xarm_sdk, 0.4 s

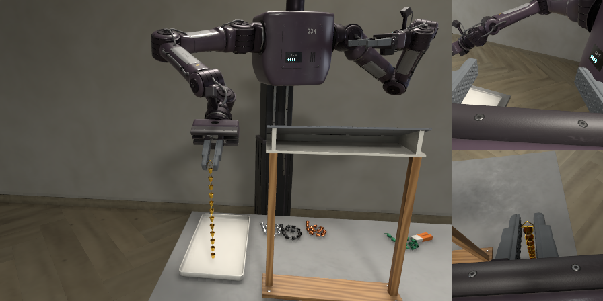R 631 -445 1066, 78 -29 -56, -35 -94 0, 14. L 322 118 1335, -11 -99 -7, -99 11 4, 110. Base. Camera 1288 -552 1295, -94 21 -29, 22 98 -1
right.set_servo_cartesian([631.1, -444.8, 1065.9, -180.0, -56.1, -20.5])
right.set_gripper_position(106)
left.set_servo_cartesian([321.5, 118.1, 1334.8, 147.4, -85.2, -63.8])
left.set_gripper_position(850)
base.move(0.0, 0.0, 0.0)

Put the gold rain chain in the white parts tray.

right.set_servo_cartesian([628.2, -443.1, 1050.4, -180.0, -56.1, -20.5])
right.set_gripper_position(71)
left.set_servo_cartesian([321.6, 118.0, 1334.7, 148.0, -85.3, -64.3])
